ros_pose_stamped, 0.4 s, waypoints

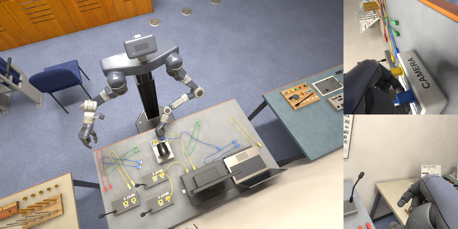R 411 -472 429, 47 -3 -88, 60 -72 34, 16, tips 15 25 124, 15 69 126, 6 44 74, -10 40 66, -21 39 60. L 419 -37 69, 83 1 -56, 0 100 3, 6, tips 14 -34 123, 15 -66 126, 7 -45 63, -10 -43 56, -22 -42 51. Base. Camera 864 -130 1477, -40 16 -90, 38 93 0
right_pose: {position: {x: 0.4114, y: -0.4720, z: 0.4292}, orientation: {x: 0.901, y: 0.360, z: 0.220, w: 0.103}}
right_gripper: {position: 0.0159}
right_thumb: {thumb_x: 0.0147, thumb_y: 0.0254, thumb_z: 0.1239}
right_index: {index_x: 0.0151, index_y: 0.0689, index_z: 0.1255}
right_middle: {middle_x: 0.0059, middle_y: 0.0436, middle_z: 0.0740}
right_ring: {ring_x: -0.0098, ring_y: 0.0405, ring_z: 0.0657}
right_little: {little_x: -0.0212, little_y: 0.0393, little_z: 0.0597}
left_pose: {position: {x: 0.4190, y: -0.0367, z: 0.0690}, orientation: {x: 0.007, y: 0.882, z: 0.011, w: 0.471}}
left_gripper: {position: 0.0063}
left_thumb: {thumb_x: 0.0142, thumb_y: -0.0340, thumb_z: 0.1233}
left_index: {index_x: 0.0154, index_y: -0.0659, index_z: 0.1256}
left_middle: {middle_x: 0.0068, middle_y: -0.0447, middle_z: 0.0627}
left_ring: {ring_x: -0.0105, ring_y: -0.0432, ring_z: 0.0558}
left_little: {little_x: -0.0219, little_y: -0.0417, little_z: 0.0512}
base: {forward: 0.0000, left: 0.0000, turn_left: 0.000}

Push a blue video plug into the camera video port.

right_pose: {position: {x: 0.4117, y: -0.4720, z: 0.4288}, orientation: {x: 0.901, y: 0.360, z: 0.219, w: 0.102}}
right_gripper: {position: 0.0153}
right_thumb: {thumb_x: 0.0147, thumb_y: 0.0248, thumb_z: 0.1237}
right_index: {index_x: 0.0149, index_y: 0.0685, index_z: 0.1255}
right_middle: {middle_x: 0.0057, middle_y: 0.0438, middle_z: 0.0743}
right_ring: {ring_x: -0.0098, ring_y: 0.0405, ring_z: 0.0659}
right_little: {little_x: -0.0209, little_y: 0.0393, little_z: 0.0597}
left_pose: {position: {x: 0.4107, y: -0.0359, z: 0.0782}, orientation: {x: 0.006, y: 0.882, z: 0.013, w: 0.471}}
left_gripper: {position: 0.0169}
left_thumb: {thumb_x: 0.0154, thumb_y: -0.0237, thumb_z: 0.1241}
left_index: {index_x: 0.0159, index_y: -0.0731, index_z: 0.1255}
left_middle: {middle_x: 0.0068, middle_y: -0.0437, middle_z: 0.0677}
left_ring: {ring_x: -0.0105, ring_y: -0.0412, ring_z: 0.0598}
left_little: {little_x: -0.0209, little_y: -0.0397, little_z: 0.0532}
